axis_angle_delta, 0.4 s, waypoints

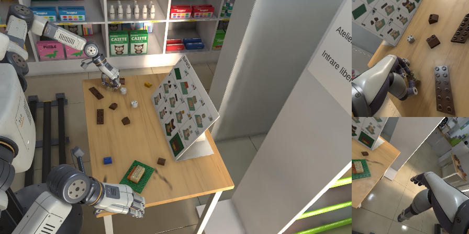R 390 -345 267, 0 0 -100, 100 0 0, 96, tips 15 -12 123, 21 106 124, 4 106 125, -13 107 122, -28 104 102. L 441 450 15, 0 0 -100, -83 55 0, 10, tips 18 -29 107, 18 -64 108, 6 -44 74, -10 -40 66, -21 -38 59. Base. Camera 364 -708 1035, 26 64 -72, 96 -25 12

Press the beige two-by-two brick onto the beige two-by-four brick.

right position: 0.0 0.0 0.0; thumb: 0.0 0.0 0.0
left position: 0.1 -0.4 0.9; gripper: 0.0; thumb: 0.1 -0.9 -0.4; index: 0.2 0.9 -0.4; middle: 0.0 0.0 -0.5; ring: 0.0 0.0 -0.5; little: 0.1 -0.1 -0.3
base: 0.0 0.0 0.0
